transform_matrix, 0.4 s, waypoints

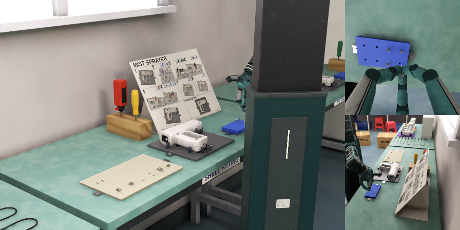R 360 -2 82, 0 0 -100, 40 -92 0, 0, tips 0 -9 151, 7 4 152, -7 4 152. Base. Camera -1553 505 674, 95 -9 -30, -10 -100 0
matrix: 0.919 0.395 0.001 0.360 0.395 -0.919 -0.004 -0.002 -0.001 0.004 -1.000 0.082; gripper: 0.000; thumb: 0.000 -0.009 0.151; index: 0.007 0.004 0.152; middle: -0.007 0.004 0.152
base: 0.000 0.000 0.000

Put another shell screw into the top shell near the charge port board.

matrix: 0.918 0.396 -0.001 0.273 0.396 -0.918 -0.003 0.073 -0.002 0.003 -1.000 0.093; thumb: 0.000 -0.006 0.150; index: 0.004 0.001 0.150; middle: -0.003 0.000 0.149
